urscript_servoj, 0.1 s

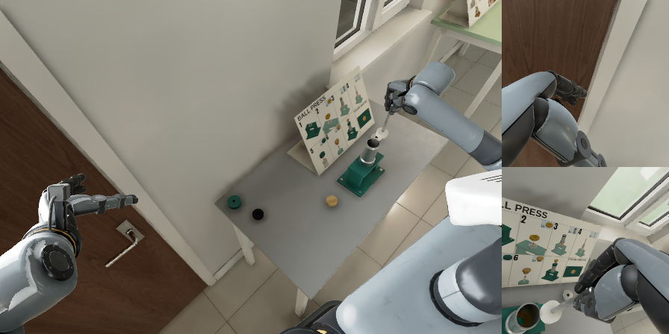R joints -8 57 14 122 38 -84 43, 487 -487 378, -1 0 -100, 88 -48 -1, 0, tips 17 35 123, 24 52 125, 6 51 125, -13 42 57. L joints 71 135 -61 115 -50 42 -127, 493 345 682, 41 -62 -66, -81 -59 5, 96, tips 17 13 122, 29 -106 123, 6 -107 125, -18 -107 121. Torso joints 873. Camera 109 230 1102, 52 -24 -82, -55 -83 -10
servoj([-0.1469, 0.9982, 0.2516, 2.1250, 0.6585, -1.4640, 0.7571]) # right
rq_move(255) # right
set_thumb([0.017, 0.035, 0.123]) # right
set_index([0.024, 0.052, 0.125]) # right
set_middle([0.006, 0.051, 0.125]) # right
set_ring([-0.013, 0.042, 0.057]) # right
servoj([1.2411, 2.3528, -1.0581, 1.9988, -0.8750, 0.7333, -2.2162]) # left
rq_move(0) # left
set_thumb([0.017, 0.013, 0.122]) # left
set_index([0.029, -0.106, 0.123]) # left
set_middle([0.006, -0.107, 0.125]) # left
set_ring([-0.018, -0.107, 0.121]) # left
set_torso([0.873])

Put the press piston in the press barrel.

servoj([-0.0858, 1.0015, 0.2204, 2.0914, 0.7329, -1.5191, 0.7714]) # right
set_thumb([0.018, 0.044, 0.120]) # right
set_index([0.023, 0.047, 0.123]) # right
set_middle([0.006, 0.046, 0.122]) # right
servoj([1.2400, 2.3503, -1.0581, 1.9967, -0.8757, 0.7330, -2.2165]) # left
set_index([0.029, -0.106, 0.124]) # left
